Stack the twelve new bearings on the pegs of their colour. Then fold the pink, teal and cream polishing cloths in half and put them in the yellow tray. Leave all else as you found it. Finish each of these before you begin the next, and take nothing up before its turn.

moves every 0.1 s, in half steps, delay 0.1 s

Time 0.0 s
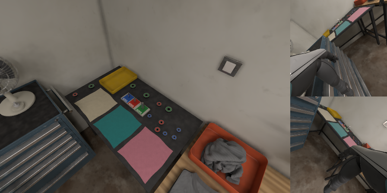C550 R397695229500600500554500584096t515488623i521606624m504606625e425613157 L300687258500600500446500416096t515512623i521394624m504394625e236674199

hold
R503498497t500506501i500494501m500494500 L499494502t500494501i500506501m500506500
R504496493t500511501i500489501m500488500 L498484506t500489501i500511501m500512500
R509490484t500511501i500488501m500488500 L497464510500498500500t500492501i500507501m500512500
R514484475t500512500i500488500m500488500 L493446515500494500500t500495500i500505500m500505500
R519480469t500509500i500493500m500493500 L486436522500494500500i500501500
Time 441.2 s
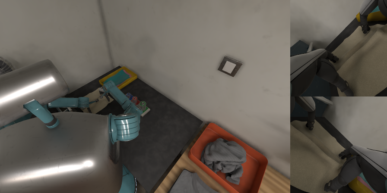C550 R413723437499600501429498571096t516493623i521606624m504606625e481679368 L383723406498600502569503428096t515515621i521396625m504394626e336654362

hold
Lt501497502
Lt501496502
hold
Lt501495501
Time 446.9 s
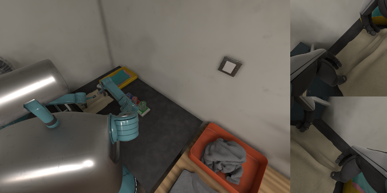C550 R409719441500600500429500571031t515524624i521570625m504570625e475675372 L379719410499600501570501428032t515476624i521430625m504429625e333651362

R499516502 L499516502
R499516502 L499514502
R499510502 L499510502
R500506500
R500502500
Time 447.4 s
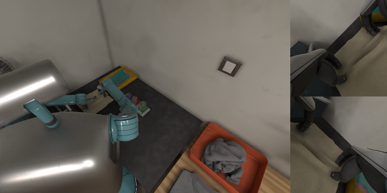C550 R409722441500600500429500571031t515524624i521570625m504570625e474675372 L378722410499600501570501428032t515477624i521430625m504429625e333653362

hold
hold
L500502500
R500504500 L500504500
R500506500 L500506500
L500506500
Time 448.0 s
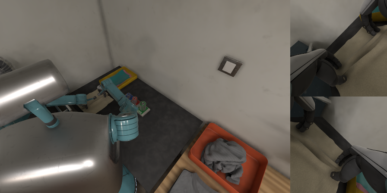C550 R409723442500600500429500571030t515524624i521570625m504570625e474675371 L378723410499600501570501428032t515477624i521430625m504429625e333653362

R500504500 L500508500
R500506500
Lt500501500
Lt500501501
R500508500 Lt500502501
Lt501499500i500501500
Lt501494499i500504500m500502500
Rm500501500 L500506500
Lt501496500
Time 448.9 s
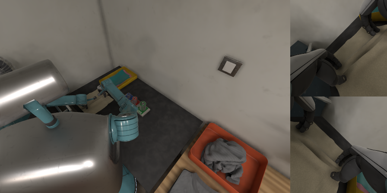C550 R409723442500600500429500571031t515524624i521570625m504569625e474675371 L379723410499600501570501428030t515475624i521431625m504430625e333653362

Lm500501500
Lm500501500
Lt500501500
Ri500500501 L501506498498502499500
Li500501500
hold
Rt500502500i500499500 L501506498499500502500
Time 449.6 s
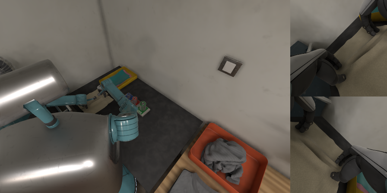C550 R409723442500600500429500571031t515523624i521569626m504570625e474675371 L378723411499600501569501428026t515473624i521431625m504431625e333653362

Rt501506499i500496499m500498500 Lt500502501
Rt501510498i500494498m500497499 L501506498502500501500t500501500
Rt501511498i500493498m500497499 L501508498t500497500i500504499m500501500
R502506501t501511498 Lt501493499i500506499m500503500
Rm500498500 Lt501493499i500506499
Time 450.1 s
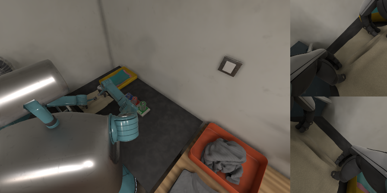C550 R409723441500600500429500571020t515529623i521563624m504567624e474675371 L379723410499600502569503428022t515471623i521435625m504433625e334654362

R499506502t501507499i500498500 L497506500t501493498i500505499m500503499
R499506502i500498500m500498500 Lt501493498
Rt500505499i500497500m500498500 Lt501495499
R500508500m500498500 Lt500498500m500501500
Rm500498500 L499506502t500500501i500499501m500500501
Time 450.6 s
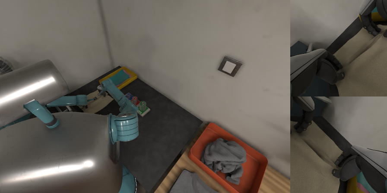C550 R409723442500600500429500571013t515533623i521560624m504564624e474675371 L379723410499600502569503428013t516465622i521440624m504435624e334654362

Rt500503499 Lt500501501
Rt500500501i500500501 Lt500502501i500498501
Rt500498501i500501501m500500501
Rt500497501i500502501
R501510498 Lt500503501
Rt500497501 L498506499
Rt500497501i500503501 Lt500504502i500497501
Ri500502501 Lt500503501
Rt500501500i500499500m500499500 Lt500499500i500501500m500501500
Rt501505499i500497499m500498500 Lt500495499i500505499m500503500
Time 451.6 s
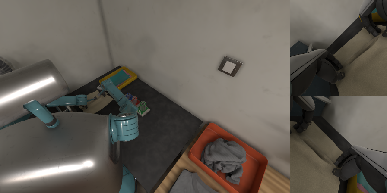C550 R409723442500600501429499571011t515535623i521559624m504563625e474675371 L379723410499600502569503428014t515466623i521438625m504436625e334654362

Rt501506499i500497499 Lt500494498i500505498m500503499
Ri500496499m500498499 Lt501493498i500506498
R501508498m500497499 Lm500502499
Rt500504499 Li500502500
R501510498i500496499m500498500
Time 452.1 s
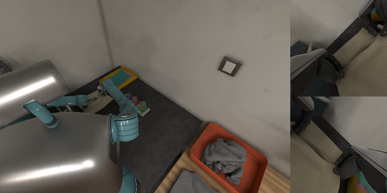C550 R409723442500600501429499571005t516539623i521558624m504560624e474675371 L379723410499600502569502428007t516463623i521444623m504439624e334654362

hold
Ri500496499m500499500 Lt500495499m500501500
Rt500504499m500499500 L497506503i500501500
Ri500495499
Lt501495499m500501500
Rt500504499m500499500 Lt501494499i500501500
L496506502m500501500
Rt500505499m500499500 Li500502499m500501500
Ri500494499m500499500 Lt501494498m500502500
hold
R501510498t500505498m500498500 Li500502500
Rt500506498i499494498
Rm500498500 Lt501494498
Ri499493498
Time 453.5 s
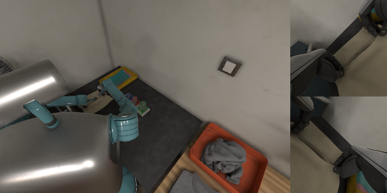C550 R408723442500600501429499571001t516540623i521556625m504557624e474675371 L379723410499600502569502428002t515461623i521446624m504442624e334654362

R503510497 L496504502
R503506497m500498499 L496502502
R503502497t501507498 L496498502
R501498498 L499492502
R503494500 L499488502
R503490500 L500486500
R500486500 L500486500i500503499
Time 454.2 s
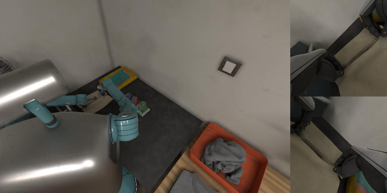C550 R409722441500600500429500571000t516541623i521555625m504556624e474675372 L378722410498600502569503428000t515459622i521446624m504442624e333653362

R500486500t500505498m500499500 L500486500m500501500
R500486500i500495498 L500486500
R500486500 L500486500
R499486502t500504499 L499488502t501496499
R500488500 L499488502
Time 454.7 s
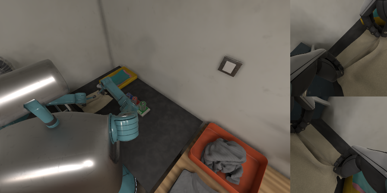C550 R409718441500600500429500571000t515541623i521555625m504555624e475674372 L379718410498600502569503428000t515459622i521446624m504443624e332652362

R500490500 L500490500
R500492500 L500492500
R500494500 L500496500
Ri500496499 L500498500
Rt500503499
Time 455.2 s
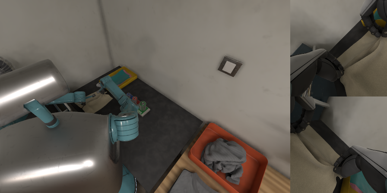C550 R409716441500600500429500571000t515541623i521555625m504555624e475674373 L378715411498600502569503428000t516458622i521446624m504443624e332651362

R500500500
Ri500497499
Rt500502499
Rm500501500
hold
hold
Rt501504499i499497499m500499500
Rt501506499i499496499
hold
hold
Rt501504499
Rm500499500
Rt501507497i500493497m500498499
Rt501508497m500497499
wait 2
R500498500 L500498500
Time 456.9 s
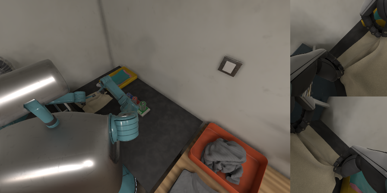C550 R409716441500600500429500571000t515541623i521554625m504554624e475674373 L378715411498600502569503428000t516458622i521446624m504443624e332651362

R500494500 L501494498
R503488500 L501488498
R503484500502500501500 L503484500
R506476500 L504478501500502500500
R506472500500502503500 L507472501
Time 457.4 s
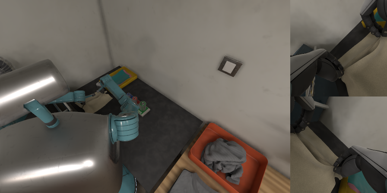C550 R409713441500600501429499571000t515541623i521554625m504554624e476674373 L379713410498600502569503428000t516458622i521446624m504443624e332650362

R507470501 L507470501499502502500e501480508
R510472501502502501500 L509470502e503478508
R511470502 L509472502500502500500
R511472502 L510472501500504500500
R511474502502500501500 L511474502
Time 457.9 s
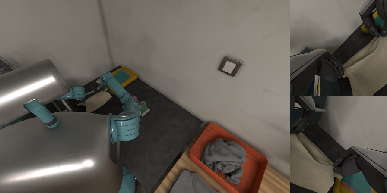C550 R412705442498600502430498572000t515541623i521554625m504554624e479673374 L381705411498600502568503426000t516458622i521446624m504443624e332645364

R514474502 L513474503500502500500
R514474502 L515474505501502498500
R515472505502502501500 L515474505501504498500
R516474506 L516474506503504500500
R519476506 L518476507503504500500
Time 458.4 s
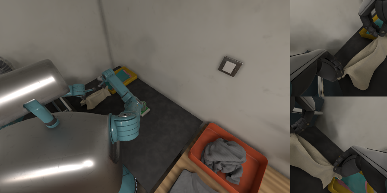C550 R415698442497600503431496572000t515541623i521554625m504554624e482671375 L385698412499600503565503424000t516458622i521446624m504443624e333642365

R522476505501500498500 L519478508503504500500
R520478507503502500500 L518478507503504500500t501496499
R518480507 L518480507503504500500
R516486506 L516484506501504498500
R510490503 L509490505501502498500
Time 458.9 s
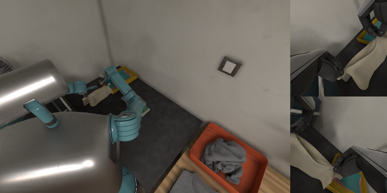C550 R420692444497600505432495573000t515541623i521554625m504554624e485670376 L390692414499600505563505422000t516458622i521445624m504443624e337640367

R506494502 L506496502i500504499m500501500
hold
Lt501496499
L500500500
Lt501495498i499504498
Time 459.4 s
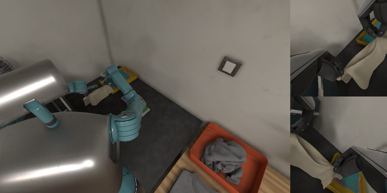C550 R422691444497600504432495573000t515541623i521554625m504554624e486669376 L391691414500600506562505422000t516458623i522446625m504444624e337639367

Li499505498m500501500
hold
hold
Lt501495499
hold
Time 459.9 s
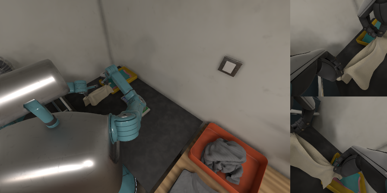C550 R422691444497600504432495573000t515541623i521554625m504554624e486669376 L391691414500600506562505422000t515457622i521446624m505445624e338639367

hold
hold
Lt501496499i500505499
hold
Lt501497499i500504499
Lt500499500m500500501
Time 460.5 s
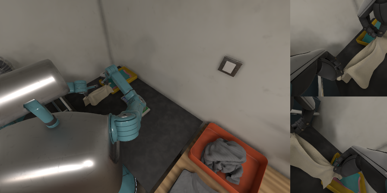C550 R422691444497600504432495573000t515541623i521554625m504554624e486669376 L391691414500600506562505422000t515457623i521446625m505445624e337639367

Li499502499
Lt500506502i500497501m500499502
Lt500505501m500499501
hold
hold
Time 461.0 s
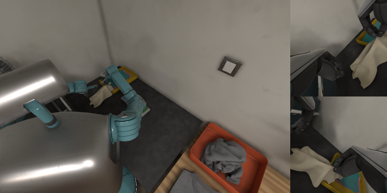C550 R422691444497600504432495573000t515541623i521554625m504554624e486669376 L391691414500600506562505422001t515461624i521445625m504444626e337639367

hold
hold
hold
hold
hold
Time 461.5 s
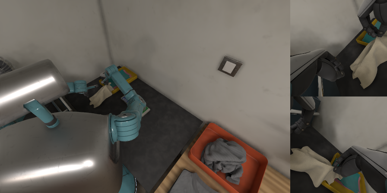C550 R422691444497600504432495573000t515541623i521554625m504554624e486669376 L391691414500600506562505422003t515462624i521444626m504444626e337639367

hold
hold
hold
L499502502500502500500t500502500i500498500m500498500
L499504504t500507500i500493500m500493500e499494502
L497508510497502500500t500512500i500488500m500488500
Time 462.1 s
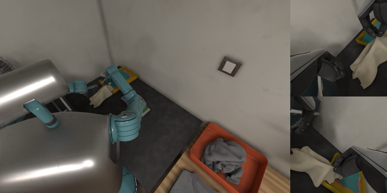C550 R422691444497600504432495573000t515541623i521554625m504554624e486669376 L391691414500600506562505421005t515463624i521443625m504443626e337639367

L497512516496502499500t500516500i500484500m500486500
L494516519496502499500t500518500i500482500m500485500
L494518519494502498500t500518500i500482500m500484500
L494520519494502498500t500518500i500482500m500482500
L496520520494502498500t500514500i500487500m500485500
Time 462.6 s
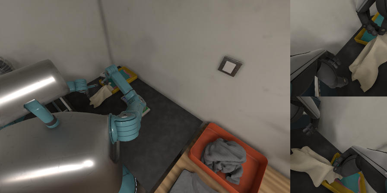C550 R422691444497600505432495573000t515541623i521554625m504554624e486669376 L389695419501600501560501420053t515487624i521418626m504420626e338640367

L497520521494502498500
L497520521496502499500
L497522519497502497500
L500522516
L503522515498500499500
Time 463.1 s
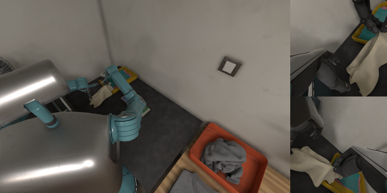C550 R422691444497600504432495573000t515541623i521554625m504554624e486669376 L389701424503600497559496419076t515499624i521408626m504408626e339642368

L505524515498500499500
L507526514498500499500
L504526511498500499500
L503526508497500497500
L505526507e511506502
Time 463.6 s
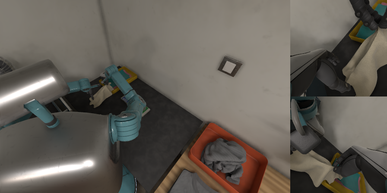C550 R422691444497600504432495573000t515541623i521554625m504554624e486669376 L390708427504600495559493419076t515499624i521408626m504408626e343645368

L503526505
L502526504500500500500
L502526501498500499500
L502522501
L502516501
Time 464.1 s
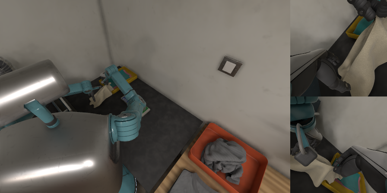C550 R422691444497600504432495573000t515541623i521554625m504554624e486669376 L391715428505600493559491420076t515499624i521408626m504408626e346648368

L502510501
Ri499493498 L500504500
hold
hold
hold
